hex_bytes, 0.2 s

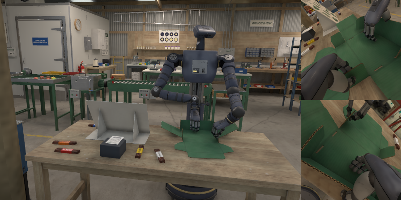R 365 589 1601, 2 99 17, -6 17 -98, 59, tips 15 7 123, 21 83 125, 4 80 125, -12 81 121, -28 83 110. L 467 561 1395, 4 97 23, 99 0 -17, 0, tips 16 -42 122, 21 -55 125, 5 -54 124, -12 -52 121, -28 -53 110. Base. Camera 611, 0 23 97, 100 -2 0

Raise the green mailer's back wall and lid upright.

7FF80784B8008008006267F981880C7FB7E08097F37F17FE8007DF80080C7E180087B7FB7D28076AC7FCFFF800800800800800800800800800800800800800800800800800800
